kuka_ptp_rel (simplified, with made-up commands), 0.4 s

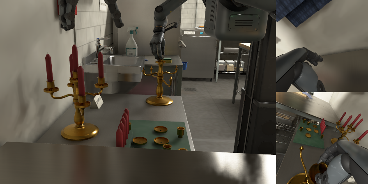R joints 59 121 -88 133 141 -44 -71, 309 -331 1058, -18 8 -98, 40 92 0, 20, tips 15 29 123, 25 64 124, 6 66 124, -13 42 57. L joints -15 76 31 126 57 -91 56, 461 489 1262, 0 0 -100, -82 -58 0, 96, tips 17 13 122, 29 -106 123, 6 -107 125, -18 -107 121. Torso joints 816. Base. Camera 321 1035 1280, 8 -95 -30, -100 -8 1

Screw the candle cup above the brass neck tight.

R: PTP_REL {A1 -4.07, A2 7.36, A3 -0.62, A4 7.53, A5 -1.98, A6 16.78, A7 15.25}
R: GRIP(5.2)
R: SET_thumb({thumb_x 1.3, thumb_y 0.4, thumb_z -0.2})
R: SET_ring({ring_x -0.2, ring_y 1.8, ring_z -1.7})
L: PTP_REL {A1 0.08, A2 0.12, A3 -0.13, A4 0.00, A5 0.02, A6 0.01, A7 0.11}
